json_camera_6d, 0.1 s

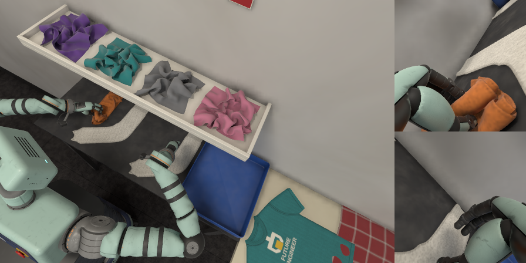R -112 91 926, -8 38 92, 47 -80 37, 43, tips 13 12 104, 18 67 105, 3 68 105. L -496 -91 1056, 26 30 92, -89 44 11, 13, tips 13 -26 104, 18 -51 105, 3 -53 105. Base. Camera 1776, 12 -45 -89
{"right": {"position": [-0.112, 0.091, 0.926], "rotation": [-0.881, -0.459, 0.112, 0.466, -0.803, 0.373], "gripper": 0.043, "thumb": [0.013, 0.012, 0.104], "index": [0.018, 0.067, 0.105], "middle": [0.003, 0.068, 0.105]}, "left": {"position": [-0.496, -0.091, 1.056], "rotation": [0.369, 0.848, -0.381, -0.894, 0.436, 0.106], "gripper": 0.013, "thumb": [0.013, -0.026, 0.104], "index": [0.018, -0.051, 0.105], "middle": [0.003, -0.053, 0.105]}, "base": [0.000, 0.000, 0.000]}

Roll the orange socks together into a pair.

{"right": {"position": [-0.112, 0.091, 0.926], "rotation": [-0.881, -0.459, 0.112, 0.466, -0.802, 0.373], "gripper": 0.043, "thumb": [0.013, 0.012, 0.104], "index": [0.018, 0.068, 0.105], "middle": [0.004, 0.068, 0.105]}, "left": {"position": [-0.496, -0.092, 1.056], "rotation": [0.368, 0.850, -0.378, -0.892, 0.437, 0.113], "gripper": 0.000, "thumb": [0.013, -0.030, 0.103], "index": [0.018, -0.047, 0.104], "middle": [0.003, -0.051, 0.105]}, "base": [0.000, 0.000, 0.000]}
